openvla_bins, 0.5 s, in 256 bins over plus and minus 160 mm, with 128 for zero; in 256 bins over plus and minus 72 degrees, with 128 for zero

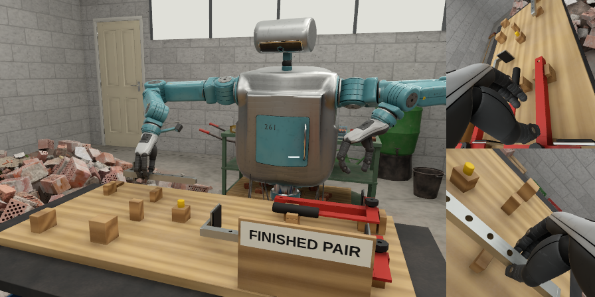R -252 87 1152, 0 97 25, -33 24 -91, 14, tips 15 32 125, 21 61 125, 4 61 125. L 366 52 956, 0 98 21, 99 -3 16, 40, tips 15 -19 125, 21 -75 125, 4 -74 126. Base. Camera 1222, 0 -98 -22

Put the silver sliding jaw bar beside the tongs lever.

212 138 103 132 128 127 0 128 128 128 128 128 128 128 128 128 128 128 128 128 128 128 106 128 128 128 128 128 128 128 128 128 128 128 128
